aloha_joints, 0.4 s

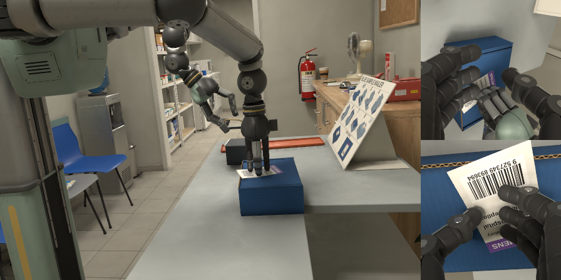R joints 88 11 -111 77 -69 2 72, 556 -48 91, 0 0 -100, 8 100 0, 16, tips 0 -18 145, 23 16 146, 0 16 146, -23 16 146. L joints 109 26 -125 136 -67 -44 12, 487 127 211, 62 -5 -78, 78 -6 62, 21, tips 0 20 145, 23 -18 147, 0 -18 147, -23 -18 147. Torso joints 834. Base. Camera 500 -980 393, -7 97 -22, 99 5 -10
[1.898, 0.451, -2.182, 2.368, -1.168, -0.771, 0.206, 0.16, 0.000, 0.020, 0.145, 0.023, -0.018, 0.147, 0.000, -0.018, 0.147, -0.023, -0.018, 0.147, 1.528, 0.198, -1.931, 1.351, -1.201, 0.038, 1.251, 0.12, 0.000, -0.018, 0.145, 0.023, 0.016, 0.146, 0.000, 0.016, 0.146, -0.023, 0.016, 0.146, 0.834, 0.000, 0.000, 0.000]

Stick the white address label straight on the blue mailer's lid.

[1.737, 0.105, -2.190, 2.206, -1.307, -0.847, 0.508, 0.24, 0.000, 0.025, 0.145, 0.023, -0.023, 0.147, 0.000, -0.023, 0.147, -0.023, -0.022, 0.147, 1.509, 0.527, -1.891, 1.542, -0.954, 0.146, 1.027, 0.13, 0.000, -0.018, 0.145, 0.023, 0.016, 0.146, 0.000, 0.016, 0.146, -0.023, 0.016, 0.147, 0.834, 0.000, 0.000, 0.000]
